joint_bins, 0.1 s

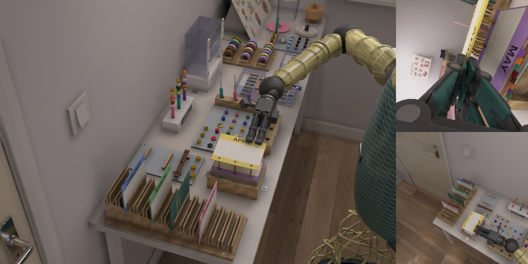R joints 49 70 116 137 -49 -24 28, 502 -63 145, 9 97 -21, -2 -21 -98, 2. Torso joints 561. Base. Camera 425 1061 1091, 17 -75 -64, -97 -23 1

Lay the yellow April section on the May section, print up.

128 128 128 128 128 128 128 0 128 128 128 128
